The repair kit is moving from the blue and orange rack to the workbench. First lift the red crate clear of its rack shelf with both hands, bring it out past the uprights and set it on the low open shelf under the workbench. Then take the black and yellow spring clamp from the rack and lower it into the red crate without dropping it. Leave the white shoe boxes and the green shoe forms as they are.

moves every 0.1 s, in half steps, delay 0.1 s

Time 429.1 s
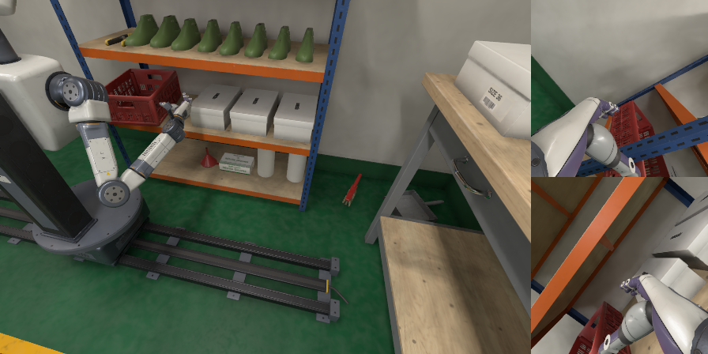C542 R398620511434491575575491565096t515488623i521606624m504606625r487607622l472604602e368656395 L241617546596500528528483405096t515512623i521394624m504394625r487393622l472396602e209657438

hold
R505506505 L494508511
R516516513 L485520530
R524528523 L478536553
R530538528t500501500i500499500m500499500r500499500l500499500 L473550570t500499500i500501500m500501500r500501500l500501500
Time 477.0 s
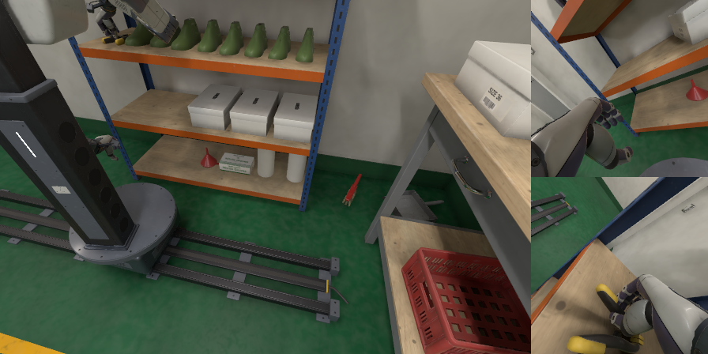C542 R321572573511596525408500540009t518535624i519560626m505559626r488557621l473555610e404545510 L334666469500594535523534409048t515484624i521422626m504421626r488421621l472419609e279575413

R469462503
R471466503
R479476502
hold
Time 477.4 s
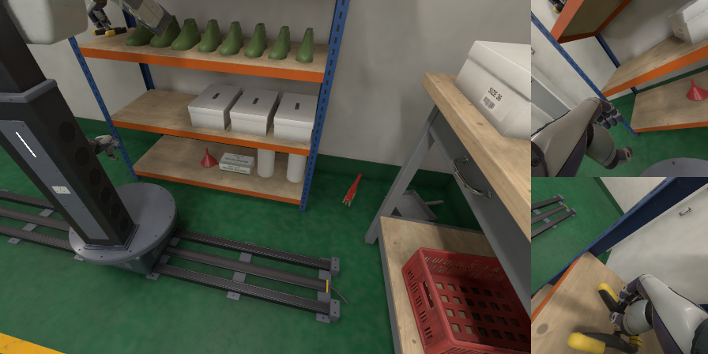C542 R314564573511596525408500540009t518535624i522560626m505559625r488557620l473555610e398541513 L334666469500594535523534409048t515484624i521422626m504421626r488421621l472419609e279575413

R500496500
hold
hold
hold
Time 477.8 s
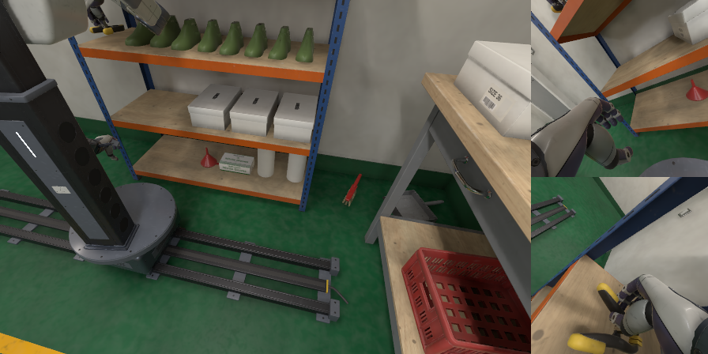C542 R313562573511596525408500540009t518535624i522560626m505559625r488557620l473555610e397540513 L334666469500594535523534409048t515484624i521422626m504421626r488421621l472419609e279575413

R498500479503498507500
R494500456504496513500t500535482r500499500
R493500434505494519500
R490500419506492525500
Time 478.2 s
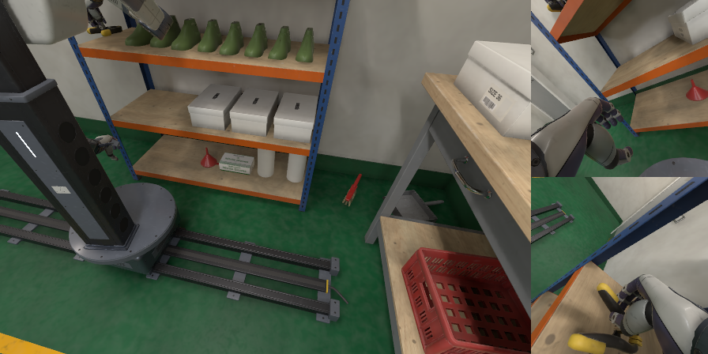C542 R311562567504596527408493538009t518535624i522560626m505559626r488557621l473555610e399543511 L334666469500594535523534409048t515484624i521422626m504421626r488421621l472419609e279575413

R488502408507492528500
R489502403507490530500
R489504403507490530500
R490506407507490530500
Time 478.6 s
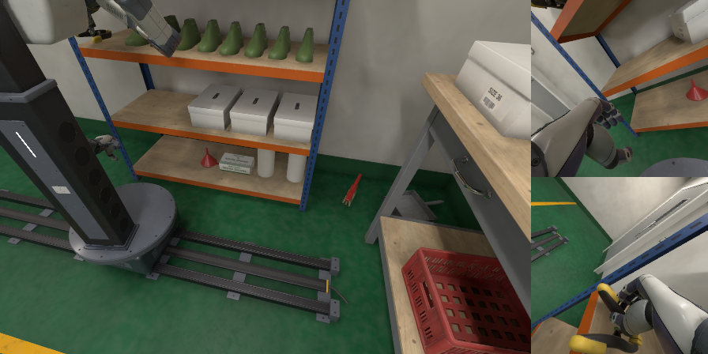C542 R308562547482593532409472530009t517535624i522560626m505559626r488557621l473555610e408556500 L334666469500594535523534409048t515484624i521422626m504421626r488421621l472419609e279575413

R493510415507490530500
R494514420505492527500
R496520420501498518500
R496526418494504509500
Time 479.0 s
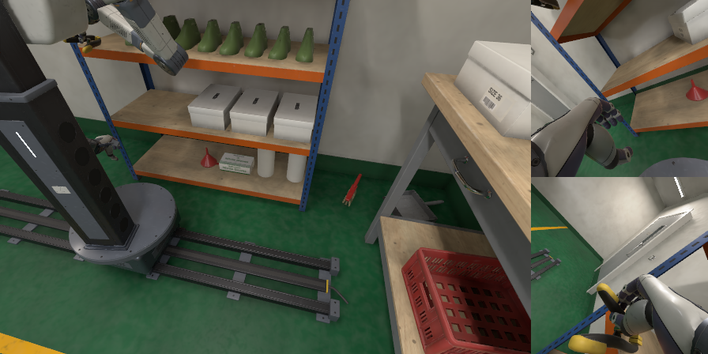C542 R306565529461585534415452524009t517535624i522560626m505559626r488557621l473555610e416567484 L334666469500594535523534409048t515484624i521422626m504421626r488421621l472419609e279575413

R499536414488510500500
R502544419485512493500
R505550428485514491500
R507550436485514493500t499535483
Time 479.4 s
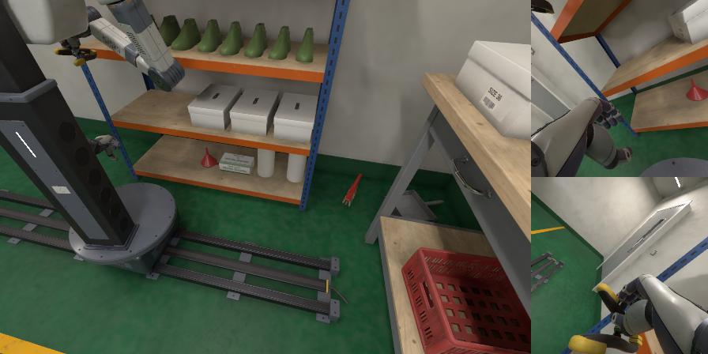C542 R306573511464588530417455534009t517535624i522560626m505559626r488557621l473555610e415575467 L334666469500594535523534409048t515484624i521422626m504421626r488421621l472419609e279575413

R506538452489510494500
R506524468493506495500
R502512486
hold
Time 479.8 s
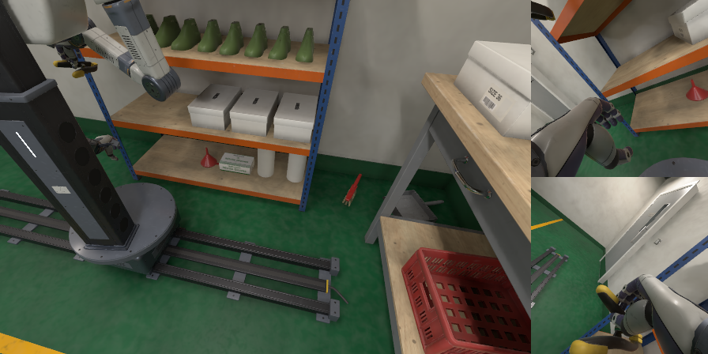C542 R308581502469592525419461543010t516534624i522559625m505559626r488558621l473555610e414579454 L334666469500594535523534409048t515484624i521422626m504421626r488421621l472419609e279575413

hold
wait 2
B499498497
B499494493
B498489488
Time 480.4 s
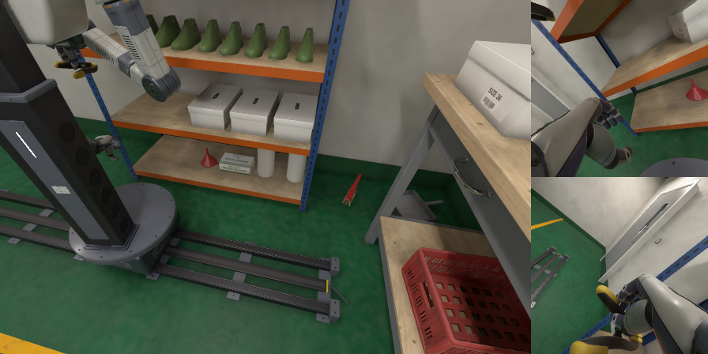C542 R308581502469592525419461543010t516534624i522559625m505559626r488558621l473555610e414579453 L334666469500594535523534409048t515484624i521422626m504421626r488421621l472419609e280575413

Rt502536482i497476489 B497485484
B497480479
B496476474
B495472470
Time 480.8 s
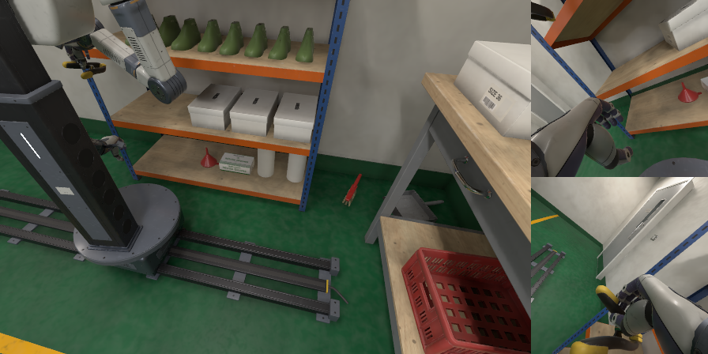C542 R318581502471592527421461547010t516534624i523558625m505559626r488558621l473555610e422579448 L343666468502594535518534408048t515484624i521422626m504421626r488421621l472419609e286575415

B496467465
B497462461
B496459458
B497454454
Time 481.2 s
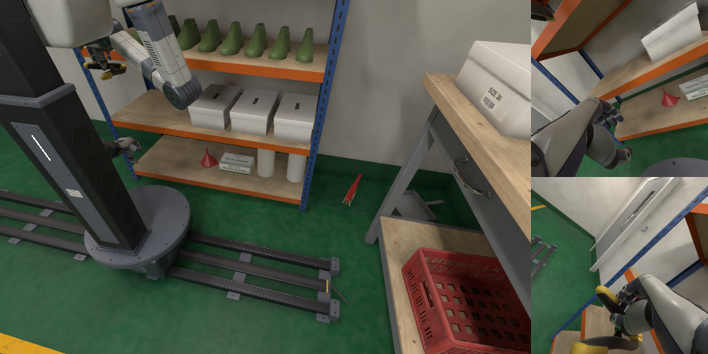C542 R341581501474592530426461555010t516534624i523558626m505559626r488558621l473555610e438579437 L361666465506594535508534406048t515484624i521422626m504421626r488421621l472419609e299575418

B500449450
B502445447
B504443446
B507440444
